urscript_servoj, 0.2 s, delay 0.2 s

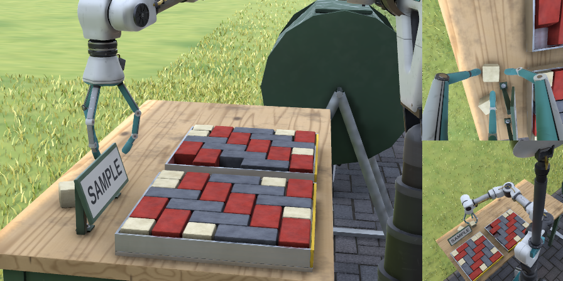R joints 96 20 -104 79 96 -79 -73, 676 -66 81, -1 0 -100, -66 75 0, 66, tips 0 -39 200, 34 20 199, -34 20 199. Torso joints 341. Base. Camera 502 1377 518, -3 -96 -28, -100 3 2
servoj([1.6739, 0.3520, -1.8101, 1.3775, 1.6693, -1.3740, -1.2774])
rq_move(159)
set_thumb([0.000, -0.039, 0.200])
set_index([0.034, 0.020, 0.199])
set_middle([-0.034, 0.020, 0.199])
set_torso([0.341])
set_base([0.000, 0.000, 0.0000])

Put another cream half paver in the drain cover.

servoj([1.6556, 0.3460, -1.8139, 1.3634, 1.6512, -1.3567, -1.2770])
rq_move(160)
set_index([0.034, 0.019, 0.200])
